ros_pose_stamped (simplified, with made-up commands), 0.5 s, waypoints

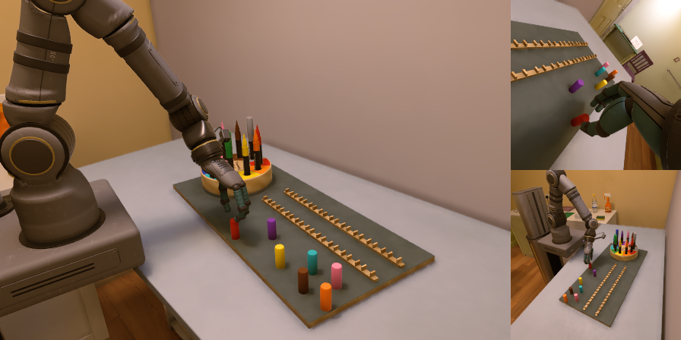R 363 -102 76, 0 0 -100, 17 -99 0, 31, tips 13 17 104, 18 61 105, 3 61 105. Base. Camera 63 -745 474, 44 80 -40, 86 -51 -7
pose: {position: {x: 0.3632, y: -0.1022, z: 0.0761}, orientation: {x: -0.997, y: -0.083, z: 0.000, w: 0.000}}
gripper: {position: 0.0313}
thumb: {thumb_x: 0.0126, thumb_y: 0.0173, thumb_z: 0.1045}
index: {index_x: 0.0180, index_y: 0.0613, index_z: 0.1052}
middle: {middle_x: 0.0030, middle_y: 0.0611, middle_z: 0.1054}
base: {forward: 0.0000, left: 0.0000, turn_left: 0.000}

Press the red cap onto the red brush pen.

pose: {position: {x: 0.3642, y: -0.1018, z: 0.0517}, orientation: {x: -0.997, y: -0.083, z: 0.000, w: 0.000}}
gripper: {position: 0.0140}
thumb: {thumb_x: 0.0128, thumb_y: 0.0259, thumb_z: 0.1045}
index: {index_x: 0.0180, index_y: 0.0516, index_z: 0.1053}
middle: {middle_x: 0.0030, middle_y: 0.0514, middle_z: 0.1054}
base: {forward: -0.0001, left: -0.0001, turn_left: 0.000}
